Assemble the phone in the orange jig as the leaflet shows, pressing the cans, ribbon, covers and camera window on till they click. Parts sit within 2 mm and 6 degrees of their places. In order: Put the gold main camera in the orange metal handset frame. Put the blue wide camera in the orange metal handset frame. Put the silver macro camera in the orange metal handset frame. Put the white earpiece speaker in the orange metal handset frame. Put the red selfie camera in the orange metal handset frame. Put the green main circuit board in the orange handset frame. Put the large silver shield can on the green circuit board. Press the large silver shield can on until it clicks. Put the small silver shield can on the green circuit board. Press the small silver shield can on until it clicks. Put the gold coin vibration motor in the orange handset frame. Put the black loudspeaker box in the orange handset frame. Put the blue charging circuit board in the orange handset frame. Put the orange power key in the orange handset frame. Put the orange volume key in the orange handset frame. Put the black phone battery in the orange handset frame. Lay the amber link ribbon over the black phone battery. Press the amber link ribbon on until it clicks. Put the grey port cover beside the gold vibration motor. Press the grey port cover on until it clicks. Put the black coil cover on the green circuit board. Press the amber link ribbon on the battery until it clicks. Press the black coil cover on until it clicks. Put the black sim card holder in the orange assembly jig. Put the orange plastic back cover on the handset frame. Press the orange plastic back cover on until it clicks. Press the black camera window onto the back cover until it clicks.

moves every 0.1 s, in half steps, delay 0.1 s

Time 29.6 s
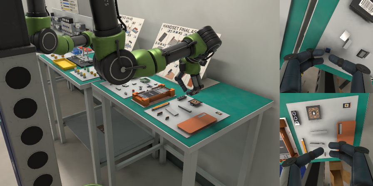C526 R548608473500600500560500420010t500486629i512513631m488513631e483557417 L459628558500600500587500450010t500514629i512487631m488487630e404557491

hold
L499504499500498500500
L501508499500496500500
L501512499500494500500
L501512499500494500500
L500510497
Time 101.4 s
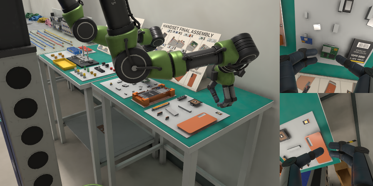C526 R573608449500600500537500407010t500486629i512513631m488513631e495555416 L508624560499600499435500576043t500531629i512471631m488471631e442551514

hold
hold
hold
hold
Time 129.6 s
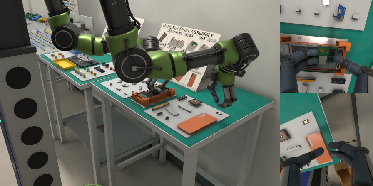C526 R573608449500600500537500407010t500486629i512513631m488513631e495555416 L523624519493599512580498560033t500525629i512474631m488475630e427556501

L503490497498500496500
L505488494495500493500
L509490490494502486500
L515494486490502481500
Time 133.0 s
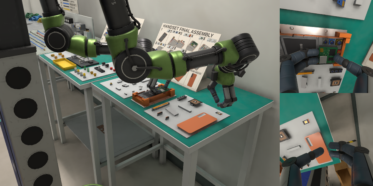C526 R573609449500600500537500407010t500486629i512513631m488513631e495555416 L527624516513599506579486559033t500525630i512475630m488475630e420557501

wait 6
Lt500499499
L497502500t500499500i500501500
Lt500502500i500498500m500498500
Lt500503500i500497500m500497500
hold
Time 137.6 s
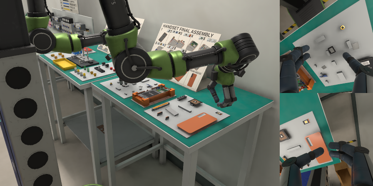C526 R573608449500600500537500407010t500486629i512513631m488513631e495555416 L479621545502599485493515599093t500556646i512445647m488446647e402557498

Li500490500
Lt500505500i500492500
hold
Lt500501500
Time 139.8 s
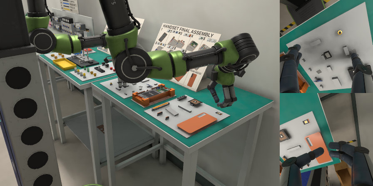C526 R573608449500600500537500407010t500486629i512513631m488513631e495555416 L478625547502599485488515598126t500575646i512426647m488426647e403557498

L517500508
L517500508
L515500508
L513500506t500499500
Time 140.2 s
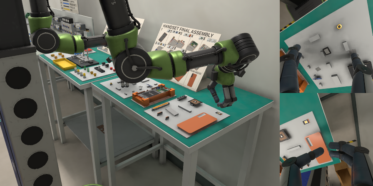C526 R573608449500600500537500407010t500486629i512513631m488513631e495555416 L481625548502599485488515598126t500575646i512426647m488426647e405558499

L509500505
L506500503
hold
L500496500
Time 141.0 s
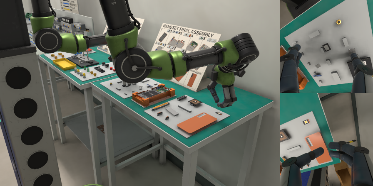C526 R573608449500600500537500407010t500486629i512513631m488513631e495555416 L483623549502599485488515598126t500575645i512426647m488426647e407558500

L494474524t500501500
L496482523
L496490513
hold
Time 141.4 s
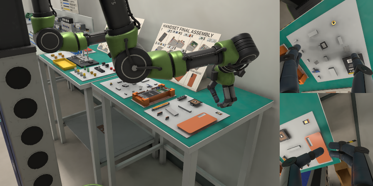C526 R573608449500600500537500407010t500486629i512513631m488513631e495555416 L482619552502599485488515598126t500575645i512426647m488426647e408558500

hold
hold
L499500501500498500500t500491500i500509500m500508500
L497500503501496501500t500487500i500512500m500512500
L496502507503494500500i500510499
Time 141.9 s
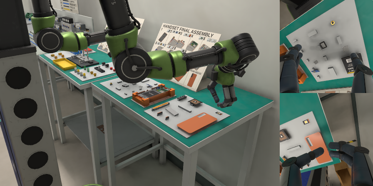C526 R573608449500600500537500407010t500486629i512513631m488513631e495555416 L482619552502599485488515598123t500571646i512431648m488431647e408558501

L496502510504490501500t500489499i500509499m500510499
L495502514506488500500t500489499i500510499m500510499
L495502517506486500500t500488500i500511500m500511500
L495504517506486500500t500487500i500511500m500512500
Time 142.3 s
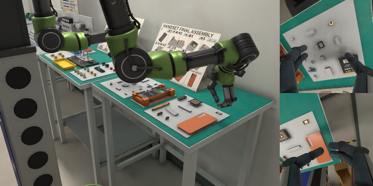C526 R573608449500600500537500407010t500486629i512513631m488513631e495555416 L482619554502599487483513598098t500558645i512442647m488443647e409558501

L495504517504486501500t500487495i500512498m500512497
L494504516506486503500t500488491i500512494m500512493
L494504516506484503500t500486485i500512488m500513486
L495504514506484503500t500488488i500512486m500512487
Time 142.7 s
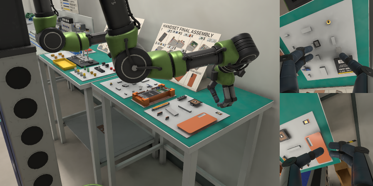C526 R573608449500600500537500407010t500486629i512513631m488513631e495555416 L481620557503599490474510596063t500540639i512459643m488460642e410558502

L495502517506484503500t500489493i500511490m500511491
L497502516507486501500t500490497i500511494m500510496
L495502517506486503500t500488499i500510498m500510499
L494504516504486501500t500489500i500513500m500512500
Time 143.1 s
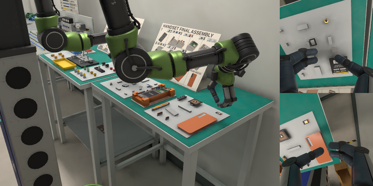C526 R573608449500600500537500407010t500486629i512513631m488513631e495555416 L481621560502600494465506594035t500526630i512473631m488474631e412558503

L495504517504486501500t500498499i500502499m500502499
L494510516506486503500t500494497i500506498m500506498
L497516516506486503500t500499500i500502500m500501500
L497526516506486503500t500494498i500505499m500505499
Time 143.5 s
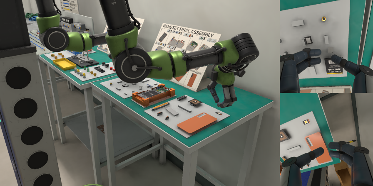C526 R573608449500600500537500407010t500486629i512513631m488513631e495555416 L480622563501600497458503591020t500518628i512481629m488482630e413558504

L495532514504486501500t500499502i500502501m500502501
L495532512504488501500t500498500i500502500m500502500
L496524507t500494497i500505498m500505498
L499514504501496501500t500501501i500501501m500501501
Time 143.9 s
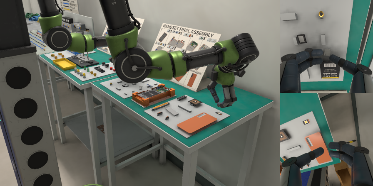C526 R573608449500600500537500407010t500486629i512513631m488513631e495555416 L480627565500600499451501587014t500515629i512484630m488484630e416557505

Li500500501m500500501
hold
hold
hold
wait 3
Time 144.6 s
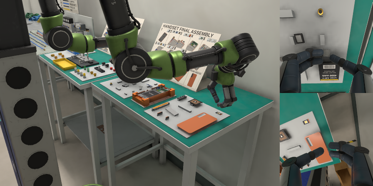C526 R573608449500600500537500407010t500486629i512513631m488513631e495555416 L480629566500600500450500587014t500516630i512485630m488485631e417557506

hold
L499504499
L497510497
L497514497501498499500
L499514499
L499510499
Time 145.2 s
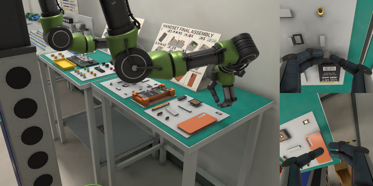C526 R573608449500600500537500407010t500486629i512513631m488513631e495555416 L480630566500600500450500586014t500516630i512485630m488485631e417557506

L500508500
hold
hold
hold
Lt500496500i500504500m500504500
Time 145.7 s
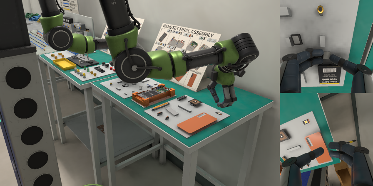C526 R573608449500600500537500407010t500486629i512513631m488513631e495555416 L480632566500600501449500586014t500516629i512485630m488485631e417557506

Lt500495500i500505500m500505500
Li500505500m500505500
Lt500496501i500501500m500501500
Lt500499500m500501499
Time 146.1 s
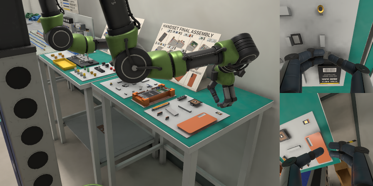C526 R573608449500600500537500407010t500486629i512513631m488513631e495555416 L480631566500600501449500586008t500513629i512488631m488488631e417557506

Lt500498498i500503498m500503498
hold
Lt500498499
hold
hold
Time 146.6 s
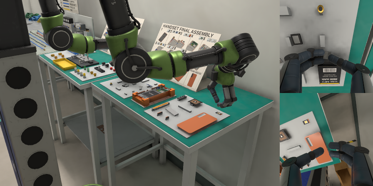C526 R573608449500600500537500407010t500486629i512513631m488513631e495555416 L480632566500600501449500586008t500513629i512488631m488488631e417557506

L496496499
L498488496500502500500
L507482490500508500500
L520474478500518500500
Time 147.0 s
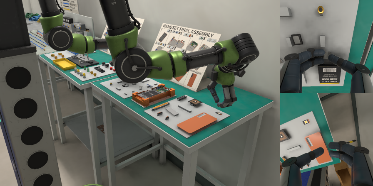C526 R573608449500600500537500407010t500486629i512513631m488513631e495555416 L480631566500600501449500586008t500513629i512488631m488488631e417557506

L542462459500536500500
L560452441500554500500
L574454426500568500500
L580464419501574501500
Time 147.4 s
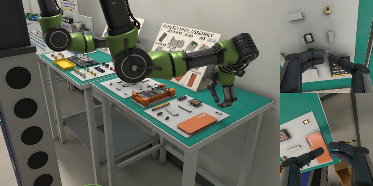C526 R573608449500600500537500407010t500486629i512513631m488513631e495555416 L484627561500600501461499592008t500513630i512488631m488488631e416557504

L583478416501576501500
L585490417500576500500
L585496417500576497500
L586498416500576497500
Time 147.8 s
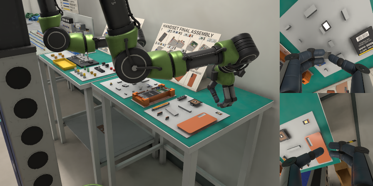C526 R573608449500600500537500407010t500486629i512513631m488513631e495555416 L500621546499600502508498600008t500513630i512488631m488488631e416557503

L586498416500576497500
L586498416501576499500
L582500418501574499500
L578500422500570497500t500497498i500501499m500502499
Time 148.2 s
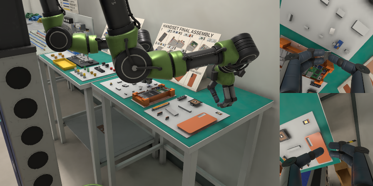C526 R573608449500600500537500407010t500486629i512513631m488513631e495555416 L513621534500600502546498589008t500513630i512488631m488488631e421557503

L562504440500558497500
L544506456500542497500
L524510476
L509510490499510499500
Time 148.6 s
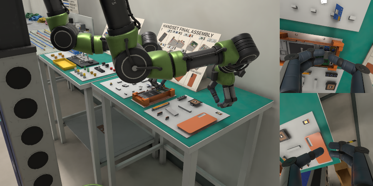C526 R573609449500600500537500407010t500486629i512513631m488513631e495555416 L525621522501600503576497565008t500513629i512488631m488488631e426556502

L501508499
hold
hold
hold
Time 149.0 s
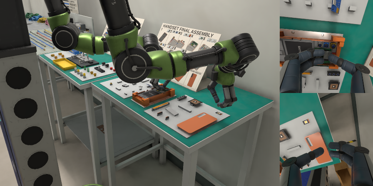C526 R573608449500600500537500407010t500486629i512513631m488513631e495555416 L528623520502600502580497560008t500513629i512488631m488488631e427556502

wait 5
L497502500499498501500
L497506500
L497506500497498500500
hold
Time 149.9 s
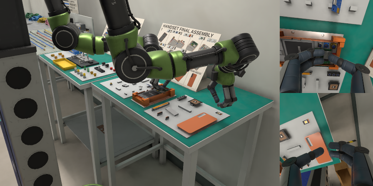C526 R573608449500600500537500407010t500486629i512513631m488513631e495555416 L528624520501600502580498560008t500513629i512488631m488488631e427556502

hold
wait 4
L496498502
hold
hold
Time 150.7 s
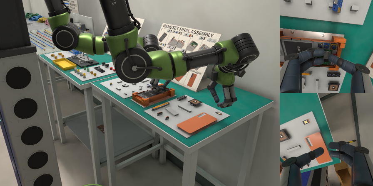C526 R573608449500600500537500407010t500486629i512513631m488513631e495555416 L528624520502600501580498561008t500513629i512488631m488488631e427556502

hold
hold
L499500499
hold
hold
L499498499
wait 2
Lt500499499i500501500m500501500
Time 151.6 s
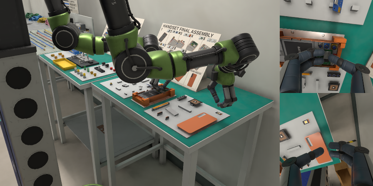C526 R573608449500600500537500407010t500486629i512513631m488513631e495555416 L527624520502600501580498561008t500513629i512488631m488488631e427556502

Lt500499500i500501500m500501500
Lt500502500i500498500m500498500
Lt500503500i500497500m500497500
hold
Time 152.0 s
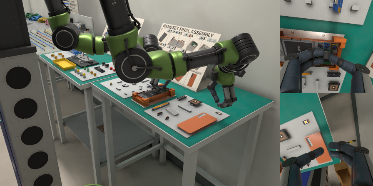C526 R573608449500600500537500407010t500486629i512513631m488513631e495555416 L527624520502600501580498561009t500514629i512487631m488488631e427556502

hold
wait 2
L496494499497498506500m500500499
L494488497492498512500
L491484495481500524500
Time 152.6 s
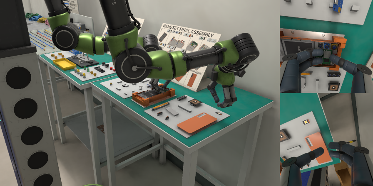C526 R573608449500600500537500407010t500486629i512513631m488513631e495555416 L527624520501600501580498561014t500516629i512485631m488485631e427556502

L488484492472500534500t500504500i500496499m500496500
L487486491468500541500t500505500i500495499m500495500
L484492491467500543500i500496500
L487496491471500536500
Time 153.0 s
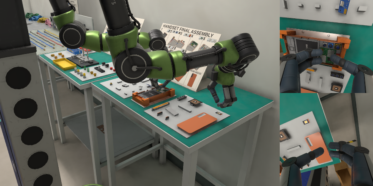C526 R573608449500600500537500407010t500486629i512513631m488513631e495555416 L525622518484598488577520560019t500519629i512482630m488483630e435554504

L490498493479500527500
L493500496
L496504499
L496506502
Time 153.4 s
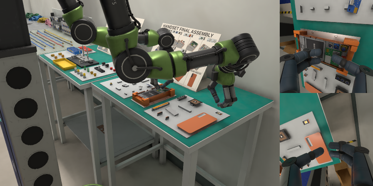C526 R573609449500600500537500407010t500486629i512513631m488513631e495555416 L524622517467591475572541556023t500521629i512481631m488480630e444551507

L497506500
L497506500
L497506500
L497506500t500501501
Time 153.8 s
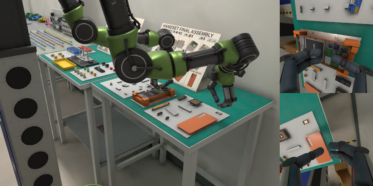C526 R573608449500600500537500407010t500486629i512513631m488513631e495555416 L523622517467591475572542556023t500520629i512481631m488480630e445550507

L497506500t500502501
Lt500503502
hold
Lt500504503
L496504499499500501500t500505503
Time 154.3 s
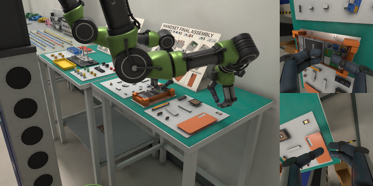C526 R573608449500600500537500407010t500486629i512513631m488513631e495555416 L524623517467591475572542556021t500519628i512481631m488480630e445550507

hold
Lt500506504
L496500499
L496492499t500507504
L501488499
L514486496t500506503
L538484491
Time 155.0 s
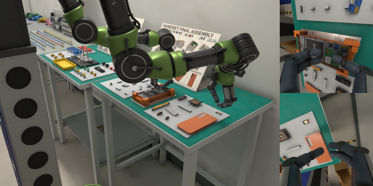C526 R573609449500600500537500407010t500486629i512513631m488513631e495555416 L523622517467591474572542556024t500522630i512481631m488480630e445550507

L561482485t500502500
L567482482t500497498
L559484483t500496498
L538490488t500496498
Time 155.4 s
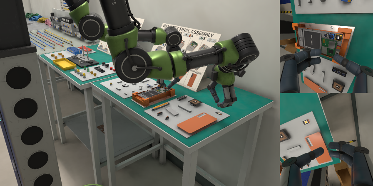C526 R573608449500600500537500407010t500486629i512513631m488513631e495555416 L532620515466590474572543555028t500525631i512481631m488480630e454546507

hold
hold
hold
hold
